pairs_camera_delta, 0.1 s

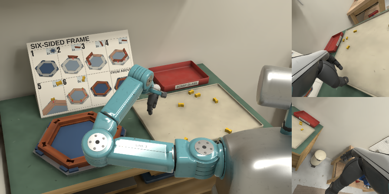R 732 -74 1207, -2 83 56, -3 -56 83, 96, tips 15 -12 123, 21 106 124, 4 106 125. L 24 44 1380, -3 83 56, -32 52 -79, 16, tips 15 -25 124, 16 -68 125, 6 -44 74. Base. Camera 891, 3 -83 -56

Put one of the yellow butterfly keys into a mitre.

L: position x=+39 y=-22 z=+34 rotation rx=+0.1 ry=+6.3 rz=+4.0 grip=+4 thumb thumb_x=+0 thumb_y=+3 thumb_z=+0 index index_x=+0 index_y=-2 index_z=+0 middle middle_x=+0 middle_y=+0 middle_z=+1 | base forward=+0 left=+0 turn_left=+0.0
